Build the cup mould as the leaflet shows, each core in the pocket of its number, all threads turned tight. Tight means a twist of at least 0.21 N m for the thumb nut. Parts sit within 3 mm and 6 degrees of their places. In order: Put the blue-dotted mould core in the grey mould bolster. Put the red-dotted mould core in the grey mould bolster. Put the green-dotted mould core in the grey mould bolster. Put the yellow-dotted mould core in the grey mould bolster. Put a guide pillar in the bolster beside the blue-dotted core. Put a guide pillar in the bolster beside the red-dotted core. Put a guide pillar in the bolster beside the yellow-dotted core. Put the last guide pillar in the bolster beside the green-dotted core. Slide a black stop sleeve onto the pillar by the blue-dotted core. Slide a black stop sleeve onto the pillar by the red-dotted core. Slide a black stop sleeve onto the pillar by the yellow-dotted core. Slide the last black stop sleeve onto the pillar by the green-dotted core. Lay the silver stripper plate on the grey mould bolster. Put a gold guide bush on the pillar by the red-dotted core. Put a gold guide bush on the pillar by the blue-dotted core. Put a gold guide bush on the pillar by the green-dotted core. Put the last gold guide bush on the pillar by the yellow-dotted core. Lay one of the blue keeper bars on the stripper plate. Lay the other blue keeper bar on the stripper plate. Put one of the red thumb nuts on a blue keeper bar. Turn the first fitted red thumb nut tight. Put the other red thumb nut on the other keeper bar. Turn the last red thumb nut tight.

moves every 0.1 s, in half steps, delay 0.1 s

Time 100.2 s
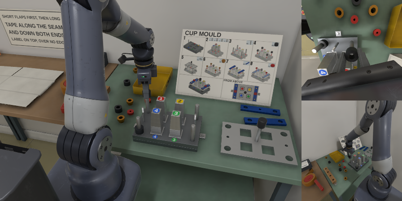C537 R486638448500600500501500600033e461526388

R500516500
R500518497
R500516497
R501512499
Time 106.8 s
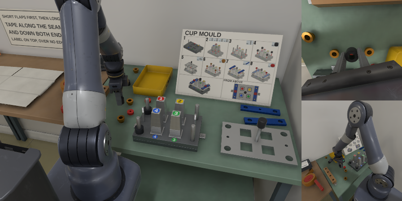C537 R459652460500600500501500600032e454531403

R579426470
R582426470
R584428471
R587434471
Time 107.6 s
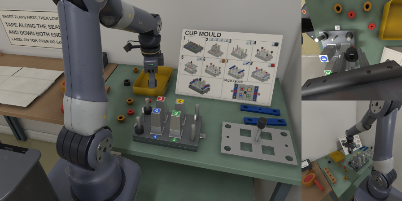C537 R497626447499600501500499600032e463525383

R605510463
R607522463499500499500
R603530465
R598532465
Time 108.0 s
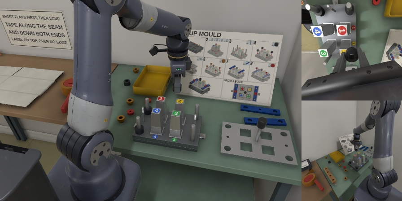C537 R520630440499600500501500600032e473527386

R584534471
R560536479
R532530489
R511518497
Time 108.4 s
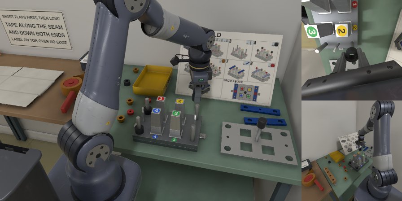C537 R534637435500600500501500600032e482531389

R501508499
hold
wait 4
R497498500
hold
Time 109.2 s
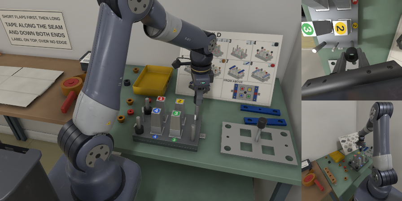C537 R534639435500600500501500600032e482531389

hold
hold
R499508499
R499518499
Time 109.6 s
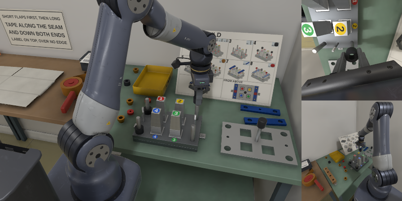C537 R534639435500600500501500600032e483532389

R497520500
R497516500
R499512499
R500508497
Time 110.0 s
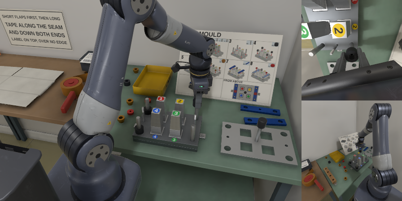C537 R534643435500600500501500600032e484533391

R500504497
hold
hold
R500498500
R500500500
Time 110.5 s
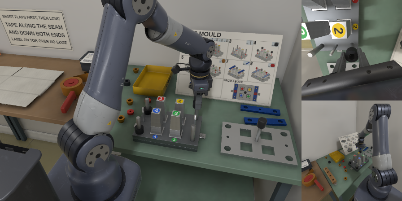C537 R534644435500600500501500600032e484533391

R499514499
R499530499
R499546499
R500556500
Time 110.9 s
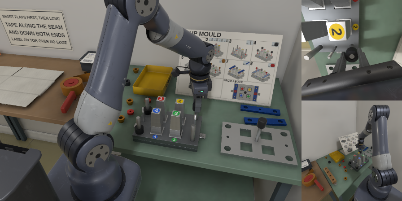C537 R534650435500600500501500600032e487535393

R499554499
R499542499
R499526499
R499514499
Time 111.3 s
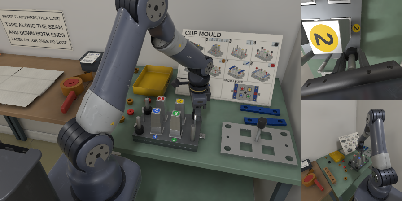C537 R534660435500600500501500600032e491539397

hold
R499502499
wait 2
R499502499500500500511
hold
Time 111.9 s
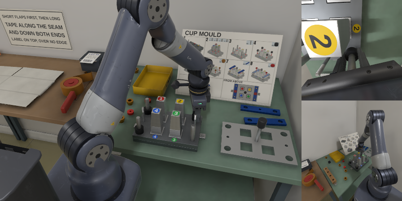C537 R534660435500600500501500600032e491539397

hold
hold
R500488500
R500468500
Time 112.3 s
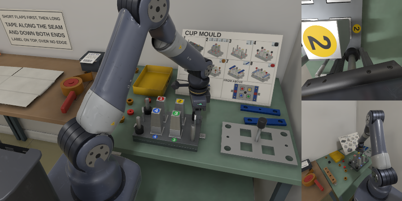C537 R534660435500600500501500600043e491539397

R500440500
R499414499
R493400505500500500506
R482402516
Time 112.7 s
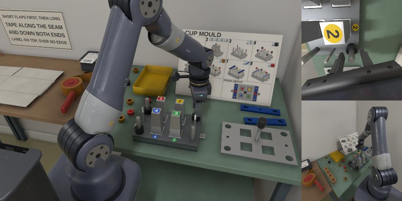C537 R533646435500600500501500600044e484533391

R466426537
R444460560
R431490575
R425502578
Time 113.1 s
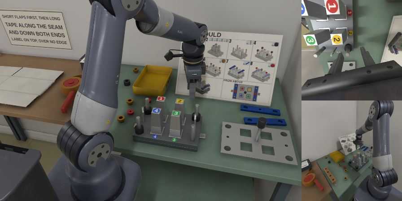C537 R524633445500600500500500600049e476530392

R427504577
R427506577
R425506578
R427504579
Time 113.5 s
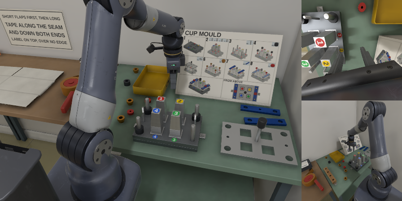C537 R508634462500600500500500600049e472532400

R427504577
R427506577
R428508578
R428514575
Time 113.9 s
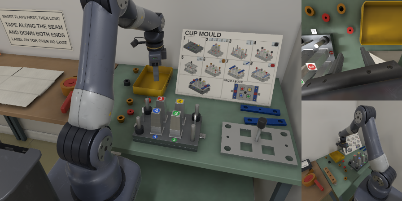C537 R492635479500600500500500600049e467537411

R429520574
R431528572
R431536572
R433542569
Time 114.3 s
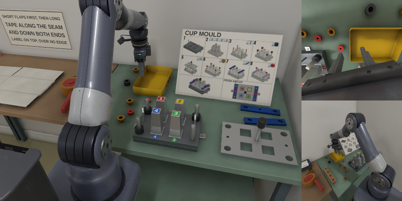C537 R476641495500600499500501600049e461546423

R436548569
R438552568
R444550557
R458546543
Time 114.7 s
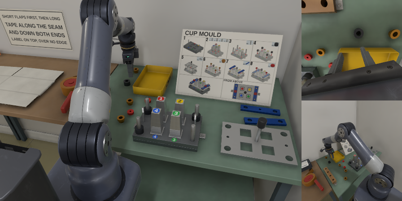C537 R462651510500600499500501600049e456559435

R474538525
R492524509
R499512501
hold
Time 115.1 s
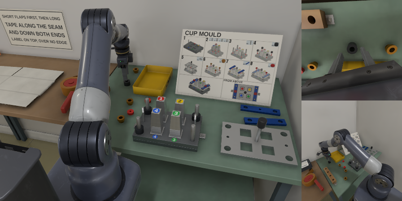C537 R457659516500600500500500600049e454565439

hold
hold
hold
R503498497
R504498496
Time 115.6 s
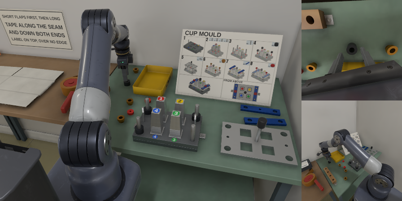C537 R457659516500600500500500600049e454565439

hold
hold
hold
R500512497
R499526499
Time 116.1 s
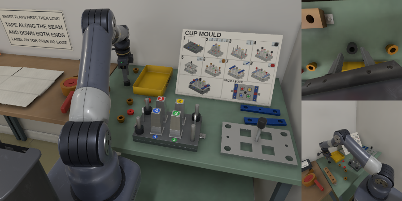C537 R457660515500600500500500600049e454565439

R499536499
R500536497
R500526497
R501514499
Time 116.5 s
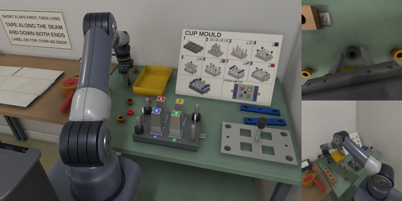C537 R457668515500600500500500600049e454568441

hold
R501500499
R501498499500500500460
R501498499500500500460
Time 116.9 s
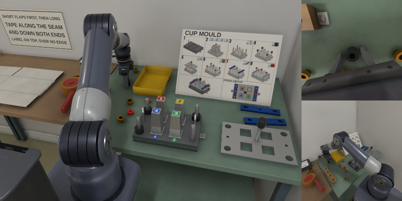C537 R457668515500600500500500600043e454569441

R501498499500500500460
R500498497500500500465
hold
hold
hold
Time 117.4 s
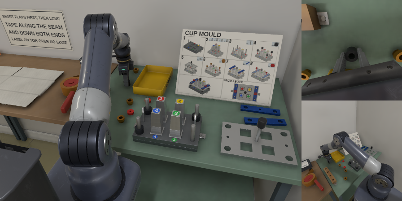C537 R457668515500600500500500600032e454569441

hold
R503480497
R504458493
R513440480
R523436464
R537442442
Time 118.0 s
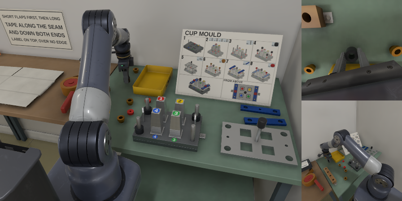C537 R459659513500600500500500600032e455560436

R547452426
R552458417
R553462413
R554462411
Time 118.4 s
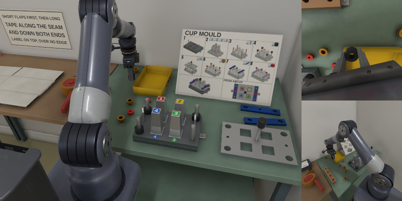C537 R469650497500600500500500600032e460546423

R553462413
R552462414
R552462414
R553462413
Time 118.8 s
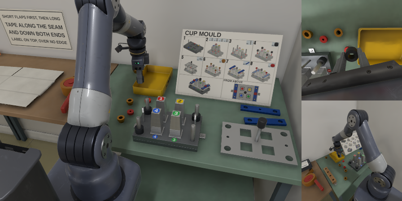C537 R480642479500600500500500600032e464535408

R553462413
R553464416
R555464414
R553464413
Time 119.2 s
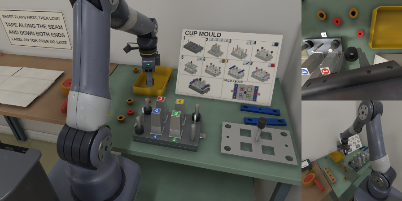C537 R491635463500600500500500600032e465530397

R553466413
R554474411
R554480411
R556486410
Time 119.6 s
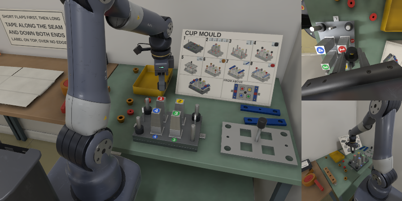C537 R504628442500600500500500600032e464524381

R556494410
R557502411
R556508413
R556514413
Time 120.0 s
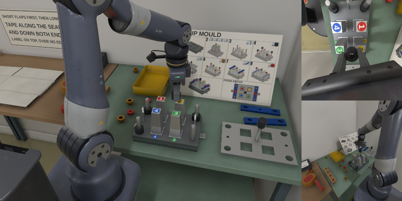C537 R516627423500600501500499600032e465523374

R552522417
R537536442
R521546468
R509538487
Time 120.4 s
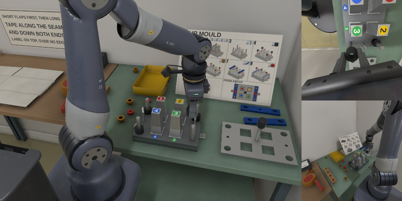C537 R525634408500600500501500600032e470524373

R503522497
R500508500
hold
hold
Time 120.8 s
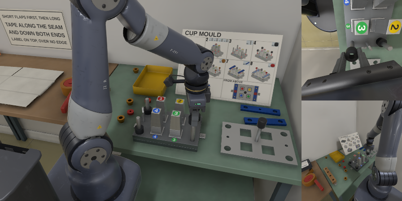C537 R526638407500600500501500600032e471524374

hold
hold
R499500501
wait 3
R500508500
R501518501
R501520501
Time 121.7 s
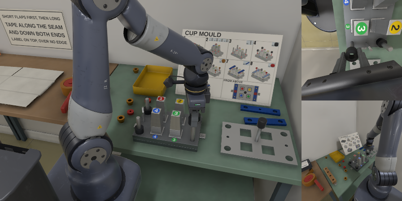C537 R526640407500600500501500600032e473525375

R501516501
R500512500
R499510499
hold
